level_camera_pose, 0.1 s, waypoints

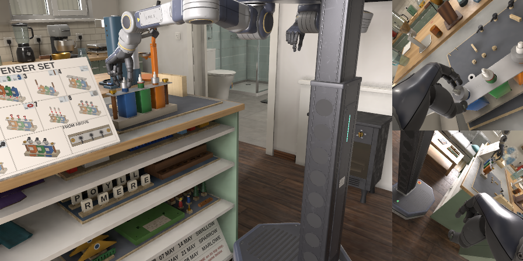R 506 153 1719, 0 100 0, -67 0 -74, 18, tips 15 24 124, 15 70 126, 7 43 74, -10 40 66, -21 39 59. L -265 207 1186, 0 100 -1, 74 -1 -67, 36, tips 15 -21 124, 24 -72 125, 6 -73 125, -10 -40 62, -22 -40 56. Base. Camera 1247, -1 32 95, 100 3 0
R626538680500600500433500426018t500500500i500500500m500500500r500500500l500500500 L434552547500600499574499433036t500500500i500500500m500500500r500500500l500500500 B500500500

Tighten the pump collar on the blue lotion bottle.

R626538680500600500432500426017r500501500l499500500 L434552547501600500596499471036i500501500m500501500r500500503l500500502 B499500500
